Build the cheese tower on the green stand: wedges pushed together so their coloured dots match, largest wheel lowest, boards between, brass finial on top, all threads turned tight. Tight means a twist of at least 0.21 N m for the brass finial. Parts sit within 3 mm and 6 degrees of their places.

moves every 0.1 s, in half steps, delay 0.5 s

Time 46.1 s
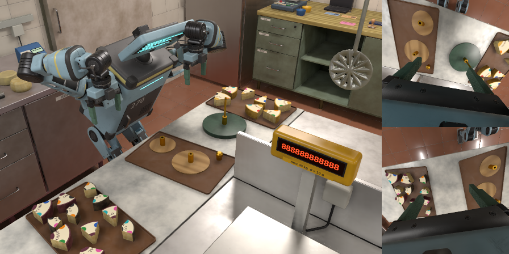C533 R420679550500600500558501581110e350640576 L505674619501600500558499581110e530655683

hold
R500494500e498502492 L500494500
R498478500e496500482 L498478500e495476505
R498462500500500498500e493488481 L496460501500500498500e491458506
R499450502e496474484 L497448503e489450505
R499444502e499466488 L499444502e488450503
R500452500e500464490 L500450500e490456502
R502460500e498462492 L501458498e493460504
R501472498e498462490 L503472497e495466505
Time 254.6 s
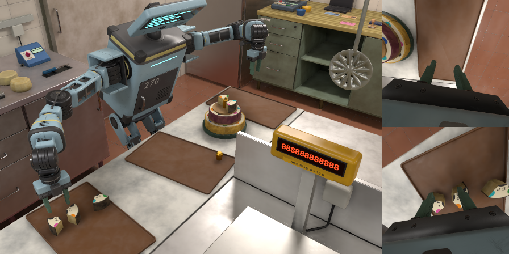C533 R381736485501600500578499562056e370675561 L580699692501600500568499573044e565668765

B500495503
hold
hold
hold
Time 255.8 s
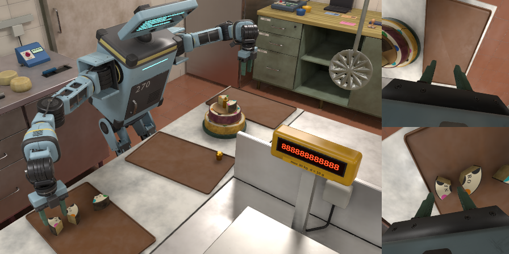C533 R382737475501600500575499566056e367675551 L572700691501600500565499576044e553668763

R500518500
R500510500
R500506500500500500482
hold
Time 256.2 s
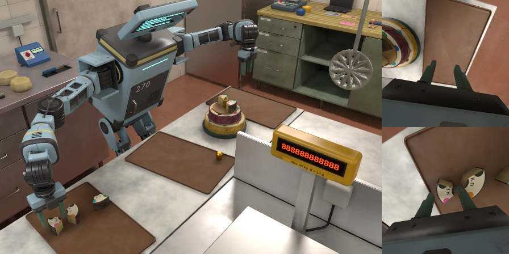C533 R381740475501600501576499565056e368676550 L572700691501600500565499576044e553668763

hold
hold
R500498500
R500494500
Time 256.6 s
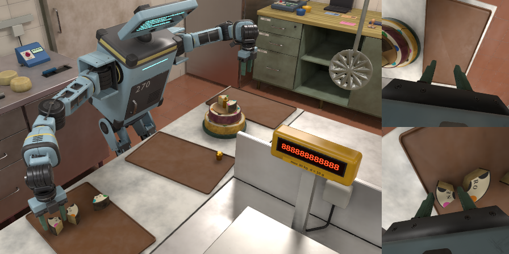C533 R381743475501600501576499565050e368677550 L572700691501600500565499576044e553668763

R500484500
R502466501
R508448506
R525434521500498500500
R548428538500496500500
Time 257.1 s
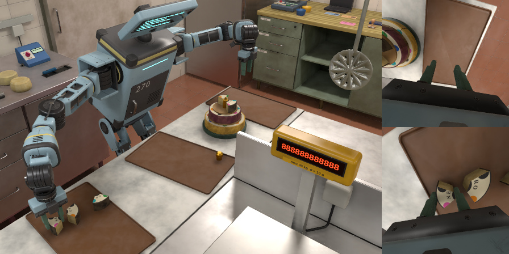C533 R381743475501600501576499565041e368677550 L572700691501600500565499576044e553668763

R571424557500494500500
R587426572500494500500
R595426578500492500500
R595428580502492500500
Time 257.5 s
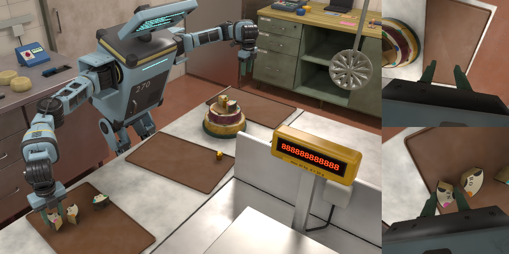C533 R382734476501600501576499565041e365674552 L572700691501600500565499576044e553668763

R593436581502492500500
R594448583502492500500e516484490
R594464583502494500500e522484489
R596478584502494500500e529484485
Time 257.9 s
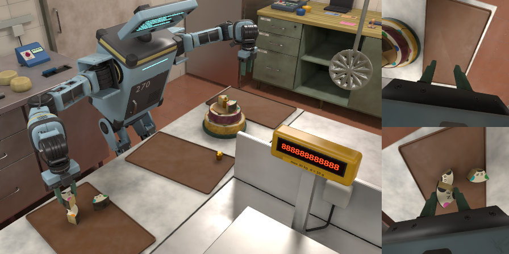C533 R398718489501600500573500568041e358672555 L572700691501600500565499576044e553668763

R594494584502492500500e536488485
R594498584502492500500e541488484
R592502585502492500500e549486482
R590502585502492500500e555486483
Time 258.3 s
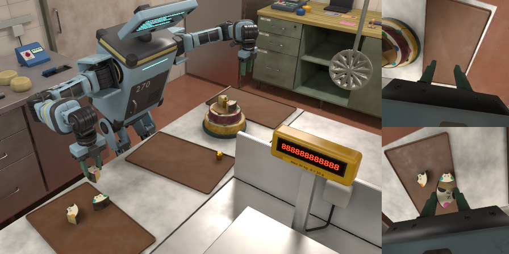C533 R418705507501600500569500573041e361669554 L572699691501600500565499576044e552668763

R590500585502492500500e564482483
R591500587502492500500
R588500586502494500500
R586500586502494500500
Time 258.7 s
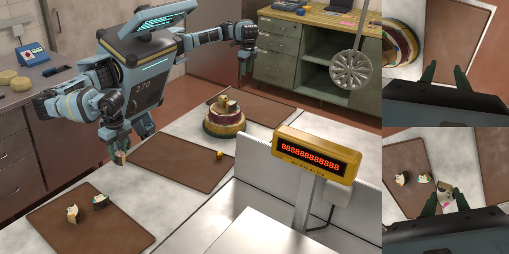C533 R438703525500600500565500576041e370666550 L572699691501600500565499576044e553668763

R587500588500492500500e589480495
R587500588500492498500e591478501
R585498589500492498500e594484506
R583500589502492500500e595484512
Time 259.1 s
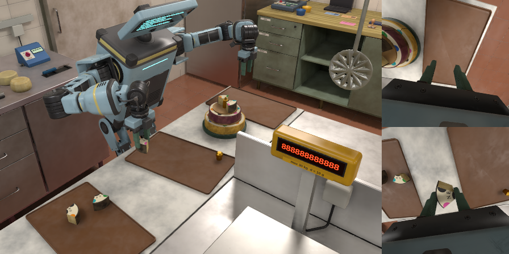C533 R457703543500600500560500580041e385663547 L572700691501600500565499576044e553668763

R583500589502494500500
R583500589500494500500
R584498593500492498500
R582500594500492498500e601490544
